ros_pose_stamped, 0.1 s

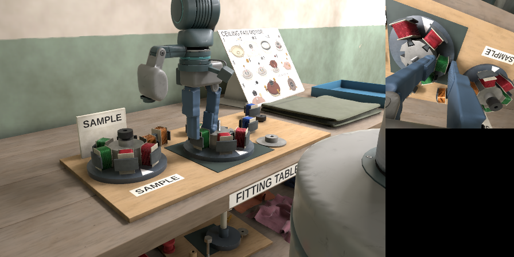R 509 -76 68, 0 1 -100, -3 100 1, 30. Camera -17 344 292, 75 -59 -31, -62 -78 -1
pose: {position: {x: 0.5090, y: -0.0763, z: 0.0682}, orientation: {x: -0.016, y: 1.000, z: 0.007, w: 0.001}}
gripper: {position: 0.0303}

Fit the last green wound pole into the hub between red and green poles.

pose: {position: {x: 0.5081, y: -0.0759, z: 0.0649}, orientation: {x: -0.013, y: 1.000, z: 0.008, w: -0.001}}
gripper: {position: 0.0205}
